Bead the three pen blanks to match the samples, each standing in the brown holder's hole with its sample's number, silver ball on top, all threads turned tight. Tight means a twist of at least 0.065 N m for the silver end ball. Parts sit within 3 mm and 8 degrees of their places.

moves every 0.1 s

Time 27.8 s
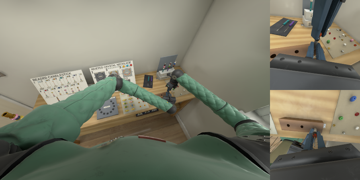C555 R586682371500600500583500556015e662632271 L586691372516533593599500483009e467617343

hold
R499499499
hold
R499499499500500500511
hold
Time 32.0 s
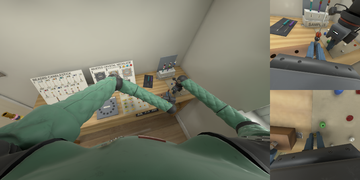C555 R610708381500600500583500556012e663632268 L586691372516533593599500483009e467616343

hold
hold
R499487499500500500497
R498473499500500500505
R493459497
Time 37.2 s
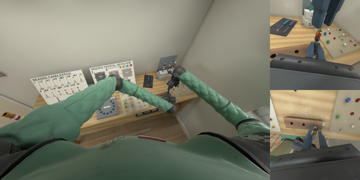C555 R586672371500600500583500556023e663629272 L586692372516533593599500483009e467617343

R507471510
R513483521
R518501530
R522517536
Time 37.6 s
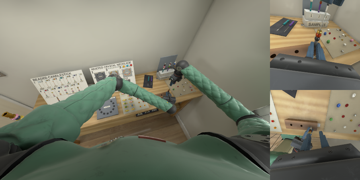C555 R591666379499600500583501556029e664626278 L586692372516533593599500483009e467617343

R523528537
R523535537
R523537536
R523538536
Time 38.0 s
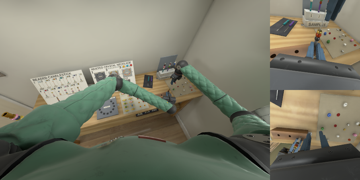C555 R601680395499600499583501556029e659629283 L586691372516533593599500483009e467617343

R522537535
R521536533
R517531527
R510523517
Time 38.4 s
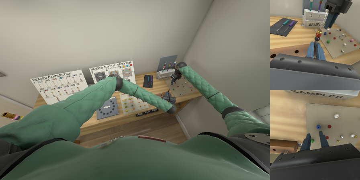C555 R610694408499600499583501556029e653631289 L586691371516533593599500483009e467617342

R505515509
R501506502501500499500
hold
hold
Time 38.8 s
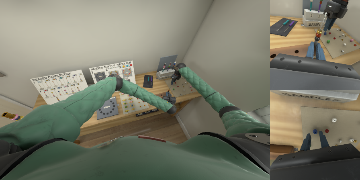C555 R611699410500600500583500556029e651632291 L586691371516533593599500483009e467617342

hold
hold
R500506499
R500513498
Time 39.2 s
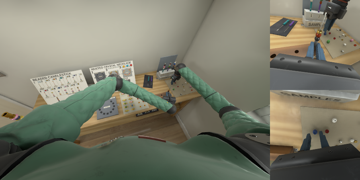C555 R611701410500600500583500556029e651633291 L586691371516533593599500483009e467617342

R499517498
R499516499
R499513499
R499507499
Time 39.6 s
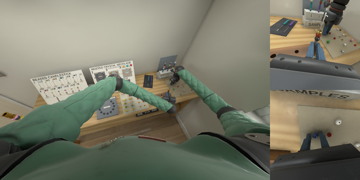C555 R611707410500600500583500556029e649635290 L586691371516533593599500483009e467617342

hold
hold
R500498499500500500485
hold
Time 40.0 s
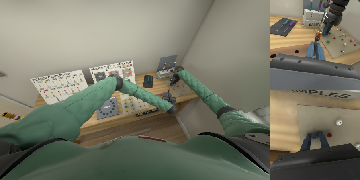C555 R611708410500600500583500556025e649635290 L586691371516533593599500483009e467617342

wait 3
R499498499500500500496
hold
hold
R499486499
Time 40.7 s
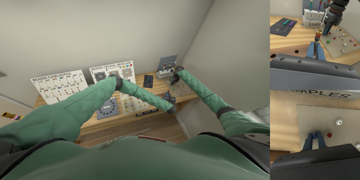C555 R611708410500600500583500556017e649635290 L586691371516533593599500483009e467617342

R497474497
R493461489
R487458479
R482456471
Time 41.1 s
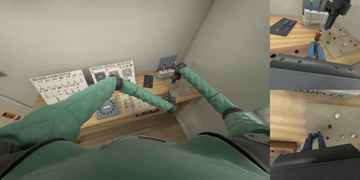C555 R608692405500600500583500556017e654632287 L586691371516533593599500483009e467617342

R477460466
R475461463
R474460462
R475461462
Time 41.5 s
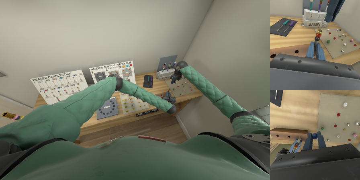C555 R599679392500600500583500556017e660629281 L586691372516533593599500483009e467617343

R475462462
R475467460
R475476461
R478486468
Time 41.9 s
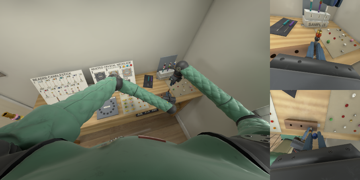C555 R589665376500600500583500556017e664627276 L586692372516533593599500483009e467617343

R484493477
R492498488
R497499496
R499499499
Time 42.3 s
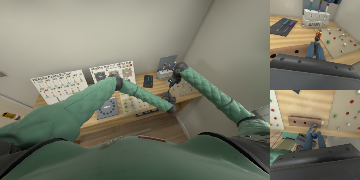C555 R586665371500600500583500556017e664627275 L586692372516533593599500483009e467617343

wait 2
R499499498
R500501497
R501503496
R500504497
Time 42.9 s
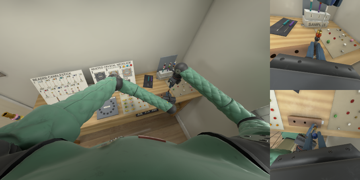C555 R586666371500600500583500556017e665627274 L586692372516533593599500483009e467617343

R499505498
R499505499
R499505499
R499504499
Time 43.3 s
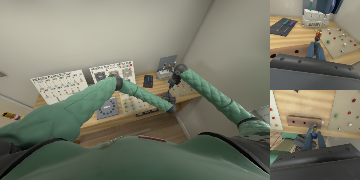C555 R586668371500600500583500556017e664628273 L586692372516533593599500483009e467617343

R499502499
hold
hold
hold
R499505499
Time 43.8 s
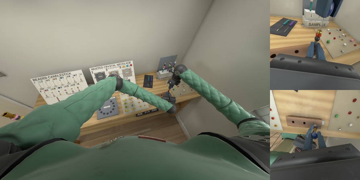C555 R586669371500600500583500556017e664628273 L586692372516533593599500483009e467617343

R499512499
R499516499
R499514499
R499511499
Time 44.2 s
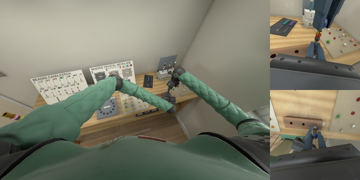C555 R586676371500600500583500556018e663629272 L586692372516533593599500483009e467617343

R499507499501500500500
R499503499
hold
hold
R499498499500500500511
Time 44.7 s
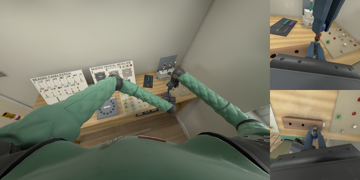C555 R586677371500600500583500556017e663630271 L586692372516533593599500483009e467617343

hold
hold
hold
R499497499
R499488499
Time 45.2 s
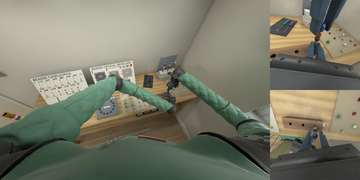C555 R586677371500600500583500556028e663630271 L586692372516533593599500483009e467617343

R500477499500500500497
R503469500
R508469502
R518479505
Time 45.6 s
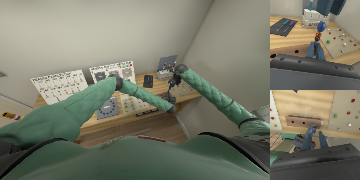C555 R587668371500600500583500556025e666626273 L586692372516533593599500483009e467617343

R528493509
R538508512
R542519513
R543526513
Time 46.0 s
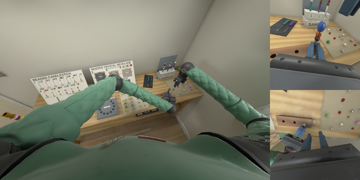C555 R600668375499600500583501556025e670621270 L586692372516533593599500483009e467617343

R544529514
R542530513
R542530513
R543530514
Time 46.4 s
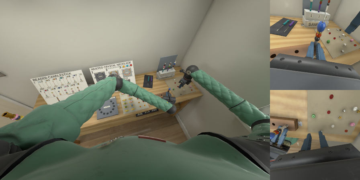C555 R619682382499600500583501556025e672619267 L586692372516533593599500483009e466617343

R542529514
R539527512
R534525510
R523521507
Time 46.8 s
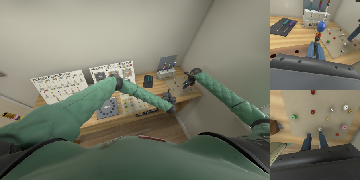C555 R636694387499600500583501556025e672619267 L586692372516533593599500483009e466617343

R512516503
R504508501
hold
hold
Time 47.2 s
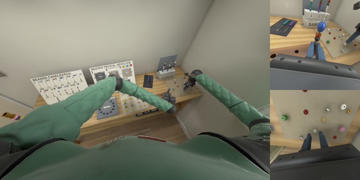C555 R639699389499600500583500556025e671621268 L586692372516533593599500483009e466617343

hold
hold
R500506499
R500513499
R500517499
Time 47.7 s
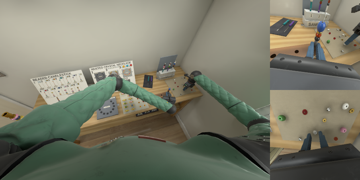C555 R640703389500600500583500556025e670622268 L586692372516533593599500483009e466617343

R499515500
R499511499
R499507499
hold
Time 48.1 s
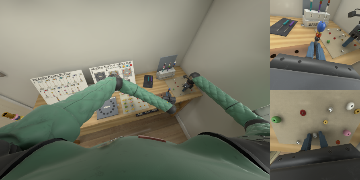C555 R640708389500600500583500556025e668624268 L586692372516533593599500483009e466617343

R499500499
hold
R499499499500500500485
R499498499
hold
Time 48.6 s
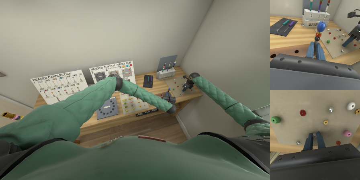C555 R640708389499600500583500556015e668624268 L586692372516533593599500483009e466617343

hold
hold
hold
R499487499
R497475498
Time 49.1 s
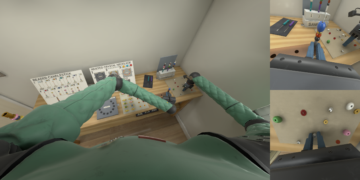C555 R639705389500600500583500556015e669624268 L586691372516533593599500483009e466617343

R489464496
R479462492
R467461489
R460465487
